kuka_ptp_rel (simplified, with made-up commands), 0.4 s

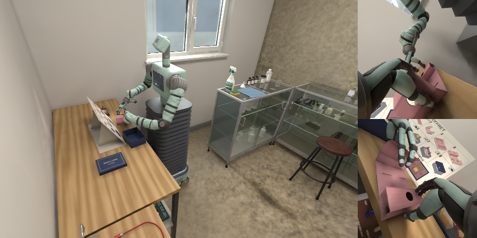R joints -11 44 -22 125 34 -50 30, 344 -225 34, 21 9 -97, 89 40 23, 54, tips 13 6 105, 18 73 105, 4 73 105. L joints 27 15 -47 87 104 -56 -65, 339 -106 51, 8 -56 -82, 26 81 -53, 77, tips 13 7 104, 17 -81 107, 4 -84 105. Torso joints 350. Base. Camera 698 1247 864, -48 -71 -51, -84 54 5

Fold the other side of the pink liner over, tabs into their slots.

R: GRIP(54.9)
L: PTP_REL {A1 0.77, A2 -3.78, A3 2.45, A4 -7.66, A5 14.62, A6 -9.00, A7 -10.72}
L: GRIP(63.2)
L: SET_thumb({thumb_x -1.1, thumb_y -1.0, thumb_z 0.5})
